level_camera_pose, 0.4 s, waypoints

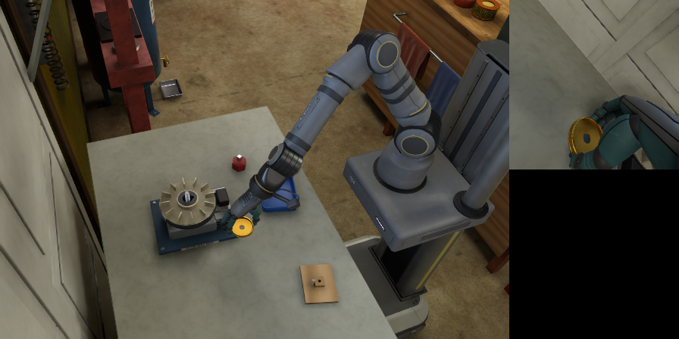R 10 929 616, 0 100 0, -92 0 -40, 51, tips 13 7 104, 18 70 105, 3 71 105. Base. Camera 1011, 3 76 65, 100 -4 0
R502732404500600500408500460051t500500500i500500500m500500500 B500500500

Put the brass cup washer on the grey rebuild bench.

R512746399500600500412500453037t501517498i499489499m500494499
